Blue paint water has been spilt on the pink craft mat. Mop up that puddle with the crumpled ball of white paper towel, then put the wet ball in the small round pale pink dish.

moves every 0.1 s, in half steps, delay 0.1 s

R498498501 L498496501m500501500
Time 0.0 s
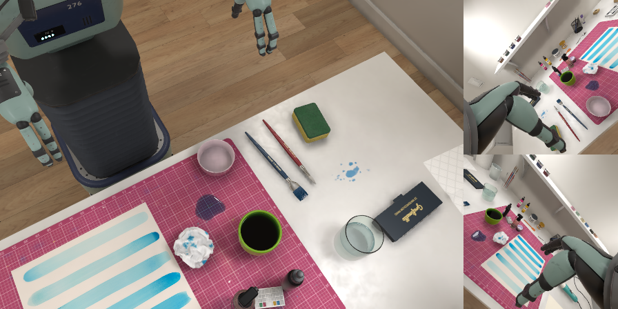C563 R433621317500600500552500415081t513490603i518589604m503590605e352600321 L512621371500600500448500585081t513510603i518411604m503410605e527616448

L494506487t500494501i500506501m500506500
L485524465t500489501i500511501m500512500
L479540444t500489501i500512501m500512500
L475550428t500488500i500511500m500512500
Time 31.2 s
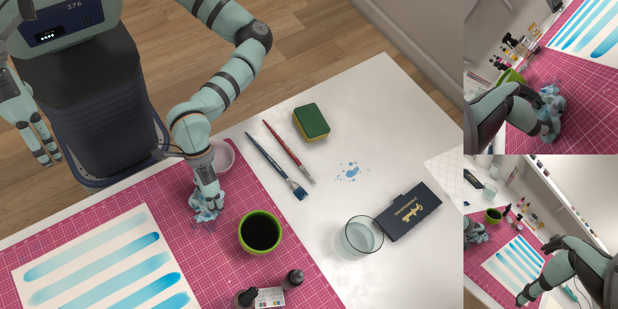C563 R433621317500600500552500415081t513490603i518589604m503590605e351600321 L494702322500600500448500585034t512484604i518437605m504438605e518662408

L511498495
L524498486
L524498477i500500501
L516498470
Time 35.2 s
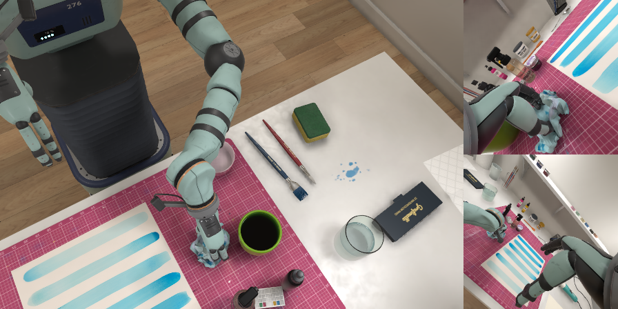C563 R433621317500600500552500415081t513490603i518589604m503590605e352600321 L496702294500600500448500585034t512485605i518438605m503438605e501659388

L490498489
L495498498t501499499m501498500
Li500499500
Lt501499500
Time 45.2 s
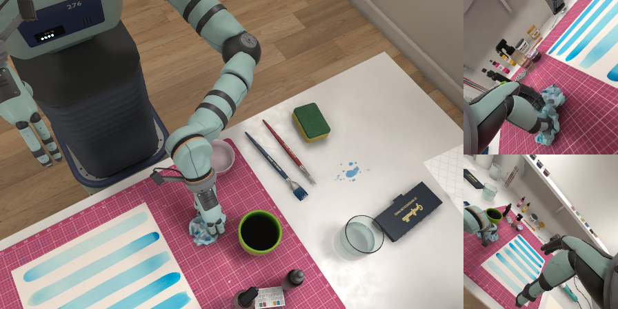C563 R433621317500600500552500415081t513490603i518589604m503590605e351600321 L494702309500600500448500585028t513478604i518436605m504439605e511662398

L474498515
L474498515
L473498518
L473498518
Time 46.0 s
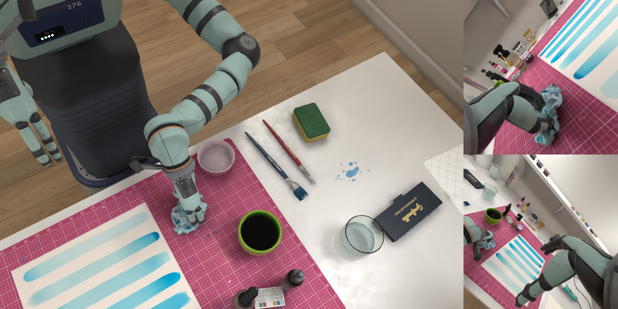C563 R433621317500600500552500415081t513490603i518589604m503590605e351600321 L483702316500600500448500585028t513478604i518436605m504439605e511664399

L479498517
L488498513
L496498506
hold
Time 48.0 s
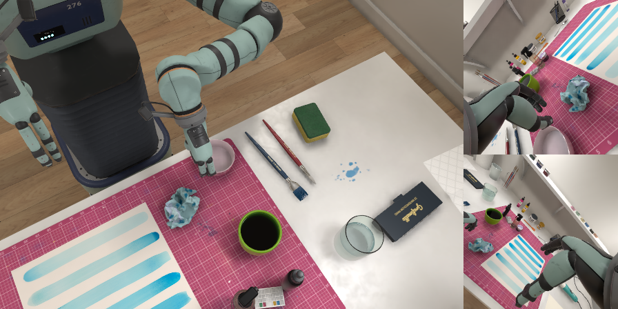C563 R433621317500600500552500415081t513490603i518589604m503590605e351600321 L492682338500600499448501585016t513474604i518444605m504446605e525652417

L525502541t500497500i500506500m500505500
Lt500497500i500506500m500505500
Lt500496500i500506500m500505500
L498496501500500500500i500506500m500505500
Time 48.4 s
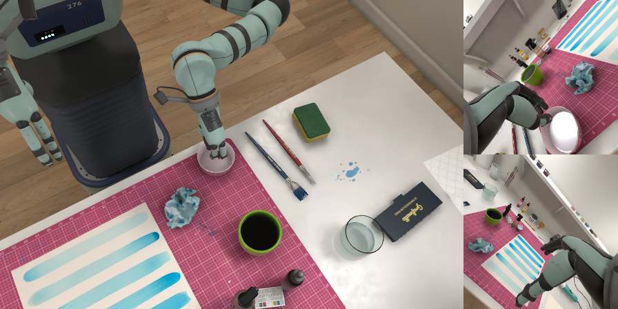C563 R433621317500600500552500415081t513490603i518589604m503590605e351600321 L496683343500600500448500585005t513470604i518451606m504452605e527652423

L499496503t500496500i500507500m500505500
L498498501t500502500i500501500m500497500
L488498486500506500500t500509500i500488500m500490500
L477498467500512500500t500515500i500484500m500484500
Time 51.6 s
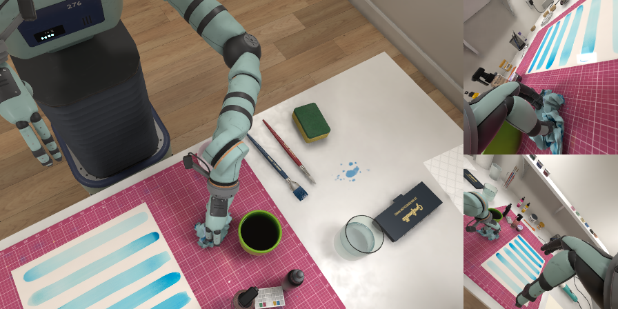C563 R433621317500600500552500415081t513490603i518589604m503590605e352600321 L498702304500600500506500600033t511484604i518440605m504438605e511665400

Lt501498500m500498500
Li500496500
L496500502t502499500
hold
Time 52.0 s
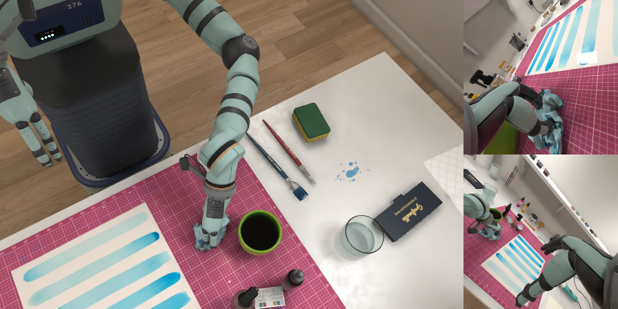C563 R433621317500600500552500415081t513490603i518589604m503590605e351600321 L497702304500600500506500600034t511484604i517437605m503437605e511665400

Lt503499500
hold
L496500502t502495500i500503500m500504500
Lt501495500i500505500m500505500
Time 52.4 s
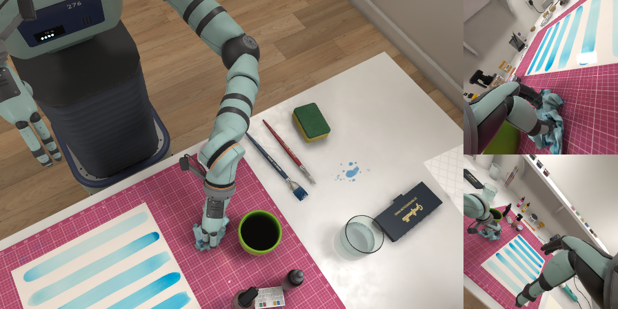C563 R433621317500600500552500415081t513490603i518589604m503590605e351600321 L496702304500600500506500600033t512483604i517437605m503437605e511665400

hold
Lt500495500i500505500m500505500
Li500505500m500505500
Lt501495500i500505500m500505500
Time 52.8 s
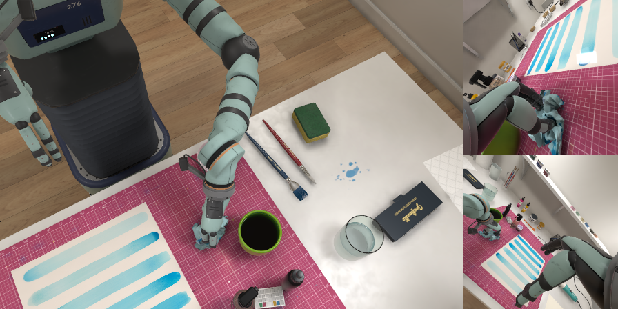C563 R433621317500600500552500415081t513490603i518589604m503590605e351600321 L496702304500600500506500600025t512480605i517442606m503443605e511665399

Lt501494500i500506500m500505500
Lt501494500i500506500m500505500
Lt501493500i500506500m500505500
Lt500492499i500507499m500506499
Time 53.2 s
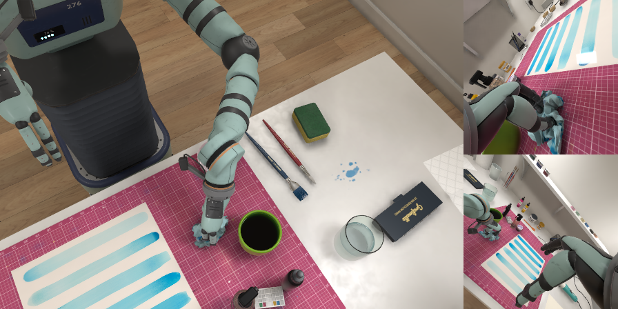C563 R433621317500600500552500415081t513490603i518589604m503590605e351600321 L496702304500600500506500600017t512477605i517448606m503448606e511665399

Lt500496499i500507499m500506499
Li500507500m500505500
Lm500504500
Li500506499m500504500
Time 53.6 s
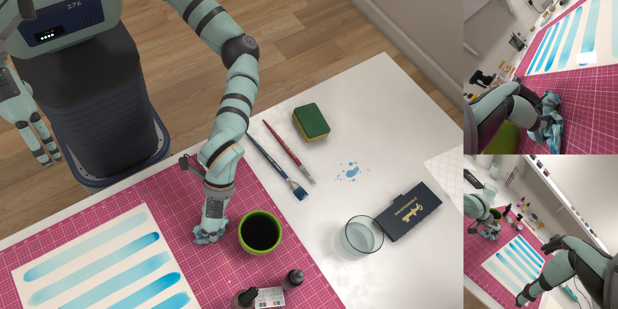C563 R433621317500600500552500415081t513490603i518589604m503590605e352600321 L496702304500600500506500600008t512475605i517454606m503455605e511665399

Li500507498m500505500
Li500507498m500505500
Lm500505500
Lt501495499i500501500m500501499
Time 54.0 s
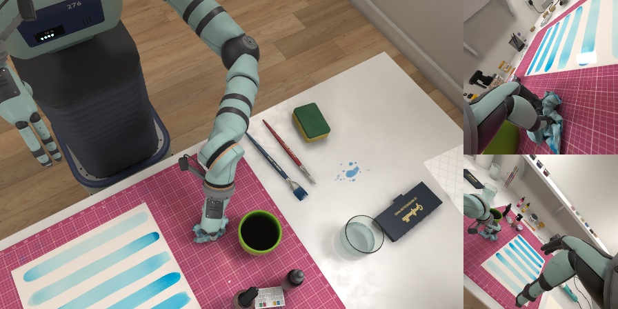C563 R433621317500600500552500415081t513490603i518589604m503590605e351600321 L496702304500600500506500600002t512475605i518461605m503460605e511665399

Lt501493498i500501499m500500499
Lt501493499
Lm500501500
hold
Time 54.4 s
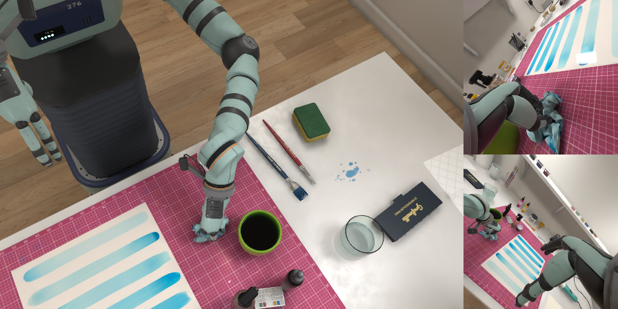C563 R433621317500600500552500415081t513490603i518589604m503590605e351600321 L496702304500600500506500600000t512473605i518462604m503460605e511665399

Lt501493499i500501500
hold
L499494503m500502499
L500484504i500502499
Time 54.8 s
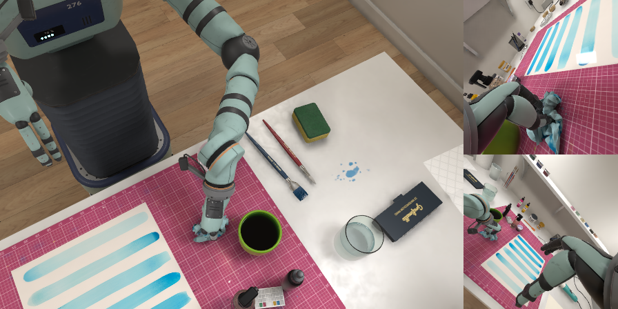C563 R433621317500600500552500415081t513490603i518589604m503590605e352600321 L496702304500600500506500600000t512472605i518460605m503460605e511665400

L499470507
L499454512
L500436522
L501422533t501494499
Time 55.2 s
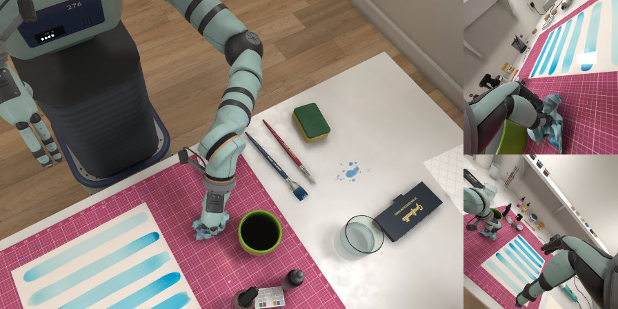C563 R433621317500600500552500415081t513490603i518589604m503590605e351600321 L496693307500600500506500600000t512471605i518460605m503460605e514661401

L502430553
L503452574
L505476587
L504494594
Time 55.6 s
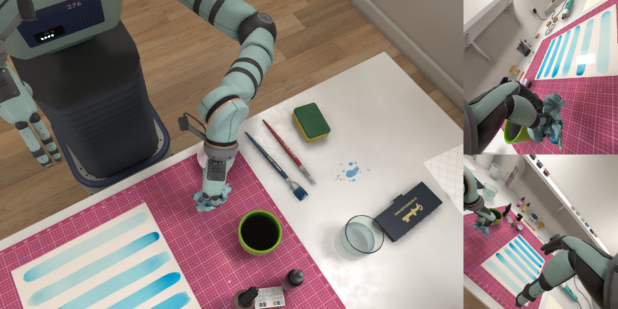C563 R433621317500600500552500415081t513490603i518589604m503590605e351600321 L497682321501600499506501600000t513471605i519459605m503460605e522657412

L504502598
L503504597
L503504586
L503504568
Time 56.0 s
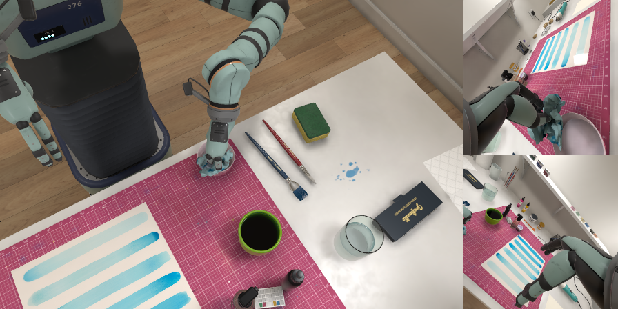C563 R433621317500600500552500415081t513490603i518589604m503590605e351600321 L498683339501600499506501600000t513471605i519459605m503460605e528656427

L502502544
hold
hold
L498498501
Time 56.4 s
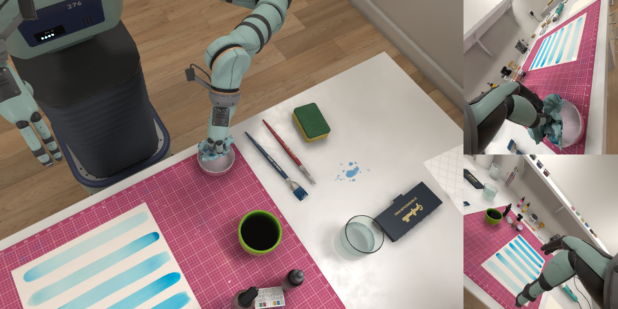C563 R433621317500600500552500415081t513490603i518589604m503590605e351600321 L498684347500600500506500600000t513471605i519459605m503460605e530654436

hold
hold
hold
hold
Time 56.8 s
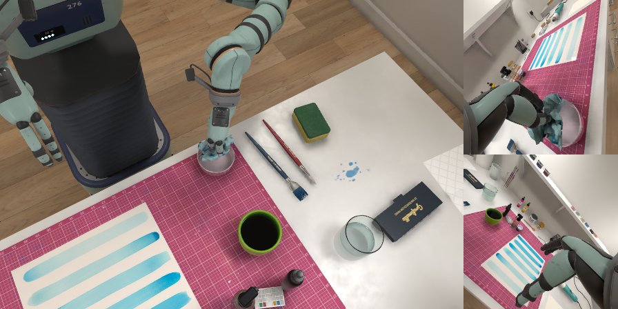C563 R434621317500600500552500415081t513490603i518589604m503590605e352600321 L498684347500600500506500600000t513471605i519459605m503460605e530654436

L498518501
L498540501
L498548501
L499548503
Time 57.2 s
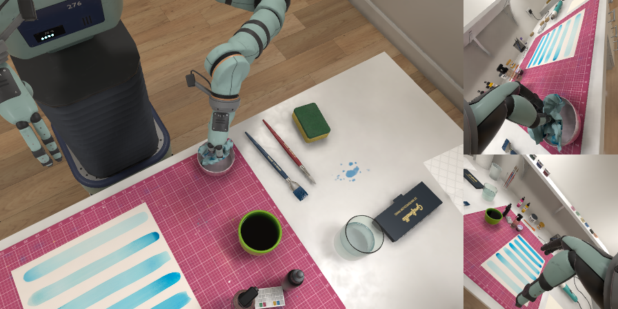C563 R433621317500600500552500415081t513490603i518589604m503590605e351600321 L498691347500600500506500600000t513471605i519459605m503460605e529658437

L499542503
L498532501
L498522501
L499516503
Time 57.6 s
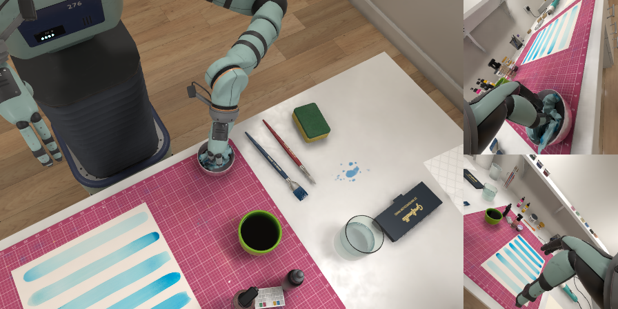C563 R433621317500600500552500415081t513490603i518589604m503590605e351600321 L498700347500600500506500600000t513471605i519459605m503460605e528663438

L498506501
L498500501
hold
hold
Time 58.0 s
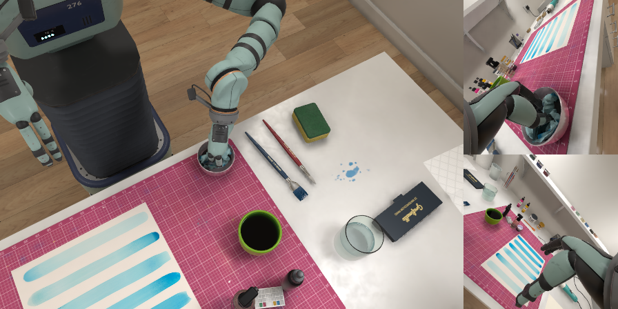C563 R433621317500600500552500415081t513490603i518589604m503590605e352600321 L498701347500600500506500600000t513471605i519459605m503460605e528664438

hold
Lt500498499i499500500m500498500
Lt500503499i499492501m500490501
Lt500506499i500485501m501489500
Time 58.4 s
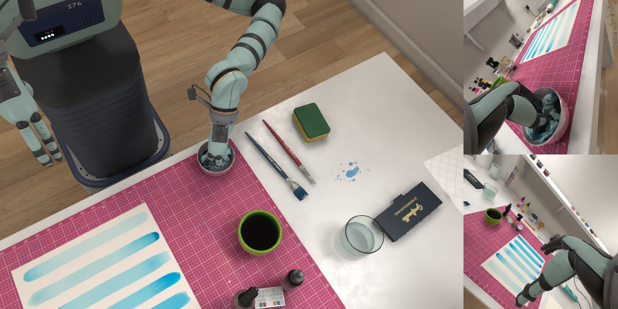C563 R433621317500600500552500415081t513490603i518589604m503590605e352600321 L498701347500600500506500600000t513471605i518458605m503458605e528664438

Lt500507500i500487500m500487500
Lt500507500i500487499m500489500
Lt500503500i499490499m500494500
hold
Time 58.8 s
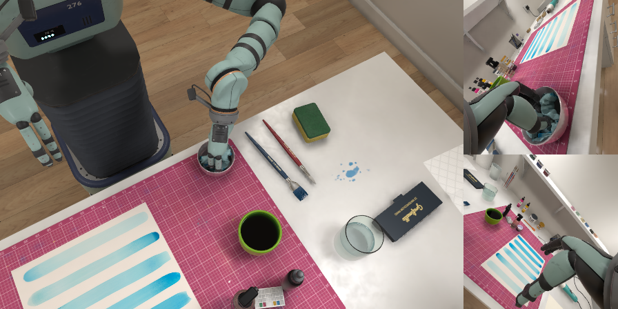C563 R433621317500600500552500415081t513490603i518589604m503590605e352600321 L498701347500600500506500600020t512477604i518443605m503445605e528664438

L498496501i500499501
L498488501t501496500m500501500
L498478501t501489498i500506499m500503499
L498468501t502483495i500510497m500505498
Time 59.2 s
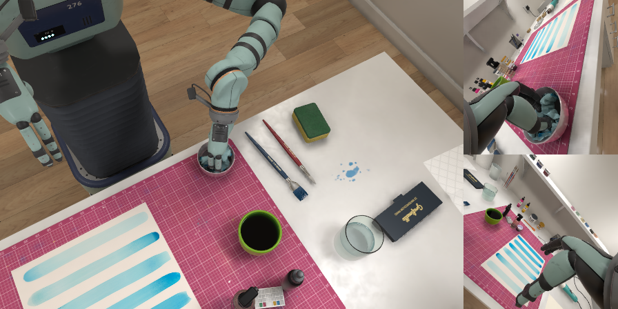C563 R434621317500600500552500415081t513490603i518589604m503590605e352600321 L498700347500600500506500600020t513475604i518442605m503445605e528663438

L498458501t500503500i500502500m500499500
L499444503t499509502m500497501
L499428507
L503416519
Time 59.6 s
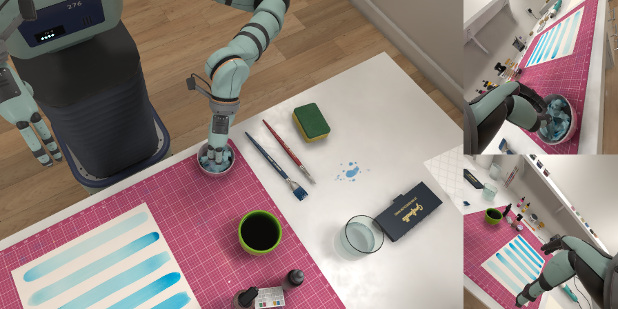C563 R433621317500600500552500415081t513490603i518589604m503590605e351600321 L498689347500600500506500600016t513474604i517445605m503445605e530658437

L506412530
L510414547
L512424556
L511438553
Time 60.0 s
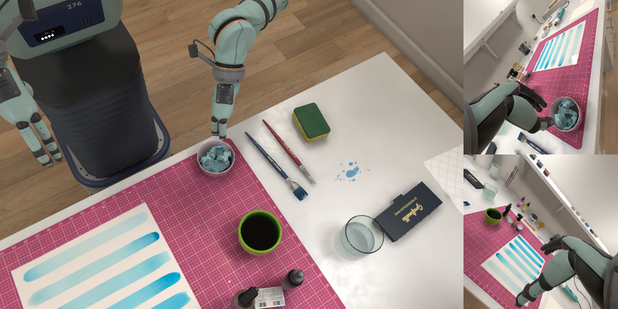C563 R433621317500600500552500415081t513490603i518589604m503590605e351600321 L500669357501600500506500600020t512477604i518445605m503444605e532642446

L510454542
L504474522
L499490507
hold
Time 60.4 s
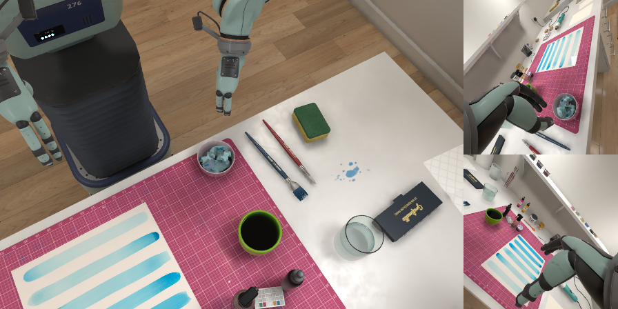C563 R433621317500600500552500415081t513490603i518589604m503590605e352600321 L502663363500600500506500600020t512477604i518445605m503444605e531637452

hold
hold
hold
hold
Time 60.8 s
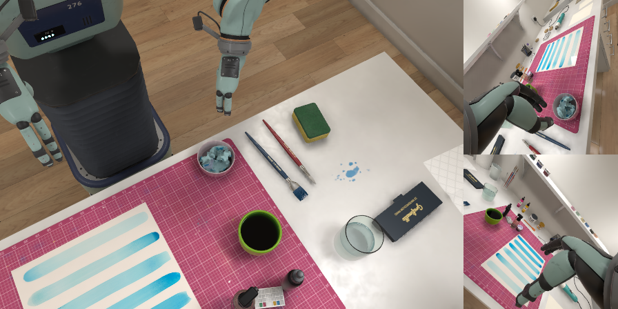C563 R434621317500600500552500415081t513490603i518589604m503590605e352600321 L502663363500600500506500600020t512477604i518445605m503444605e531637452

hold
hold
hold
hold
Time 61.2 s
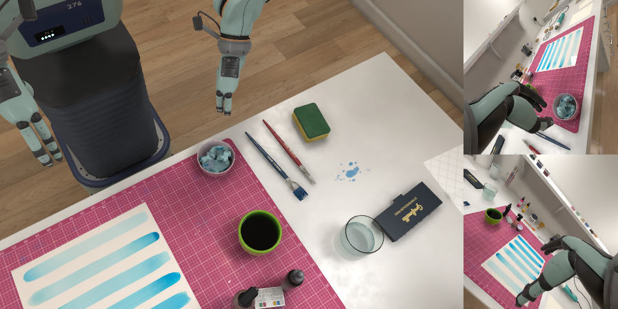C563 R434621317500600500552500415081t513490603i518589604m503590605e352600321 L502663362500600500506500600020t512477604i518445605m503444605e531637452

hold
hold
hold
hold
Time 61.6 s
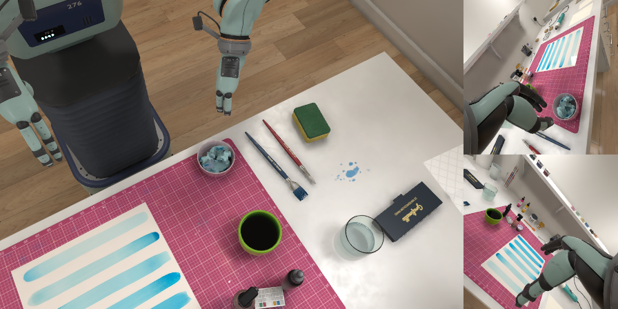C563 R434621317500600500552500415081t513490603i518589604m503590605e352600321 L502663362500600500506500600020t512477604i518445605m503444605e531637452

hold
hold
hold
hold
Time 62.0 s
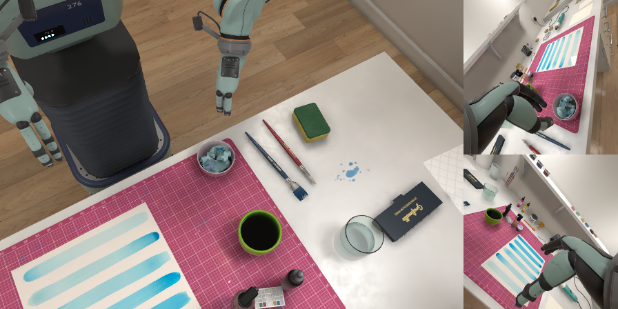C563 R434621317500600500552500415081t513490603i518589604m503590605e352600321 L502663362500600500506500600020t512477604i518445605m503444605e531637452

done
